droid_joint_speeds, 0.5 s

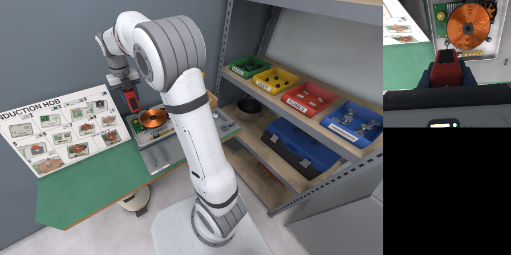R joints -15 22 86 0 73 7, 586 142 245, -1 0 -100, 14 -99 0, 42. Torso joints 419. Base. Camera -5 117 648, 60 -27 -75, -41 -91 0

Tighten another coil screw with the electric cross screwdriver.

[0.00, 0.03, 0.08, 0.00, -0.10, 0.00, 0.81, 0.000, 0.000, 0.000, 0.000]
